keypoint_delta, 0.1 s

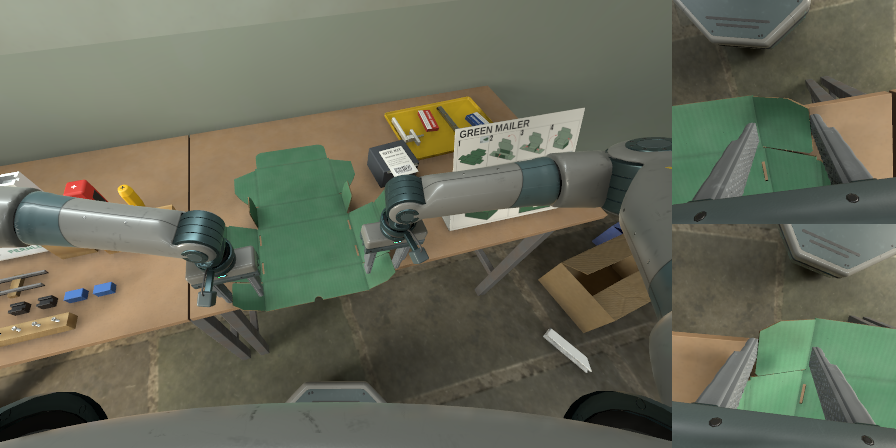R 114 689 339, -4 100 0, -98 -4 -21, 62. L -215 689 266, 3 100 1, -98 4 -22, 62. Base. Head 0 56. Camera 738, 0 83 56, 100 0 0

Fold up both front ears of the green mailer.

R509499502491501497500499499 L491499499509501501500499499 B500500500 E500500
